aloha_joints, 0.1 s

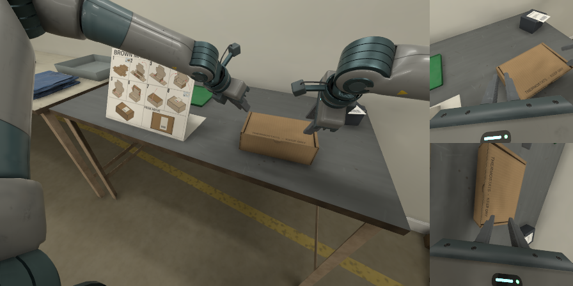R joints 109 29 -93 113 -109 83 -7, 667 -78 136, 59 5 -81, 80 3 59, 39. L joints 132 36 -132 114 -108 35 68, 708 137 134, 65 -30 -70, -40 -92 3, 18. Torso joints 501. Base. Head 20 39. Camera 135 30 437, 73 27 -63, 35 -94 0
[2.303, 0.623, -2.301, 1.984, -1.893, 0.611, 1.184, 0.14, 1.897, 0.514, -1.620, 1.972, -1.895, 1.443, -0.126, 0.31, 0.501, 0.000, 0.000, 0.000, 0.357, 0.681]

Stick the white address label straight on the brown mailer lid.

[2.282, 0.603, -2.244, 1.827, -1.437, 0.662, 0.539, 0.14, 1.859, 0.655, -1.625, 1.967, -2.021, 1.298, -0.285, 0.31, 0.501, 0.000, 0.000, 0.000, 0.357, 0.681]
